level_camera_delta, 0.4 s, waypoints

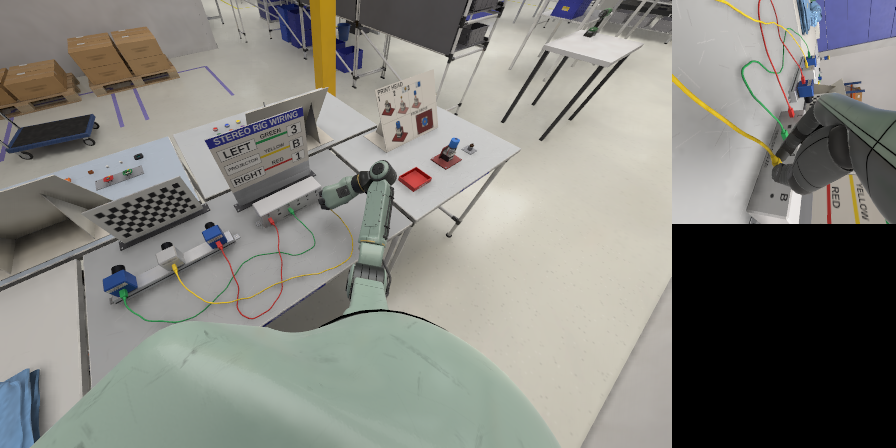R -38 659 581, -40 76 51, -84 -7 -55, 0, tips 17 43 148, 22 68 150, 8 54 76, -14 51 67. Base. Head 34 54. Camera 748, 0 81 59, 100 0 0

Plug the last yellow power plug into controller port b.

R473513516499493500500t503518494i503483494m500500500r500500500
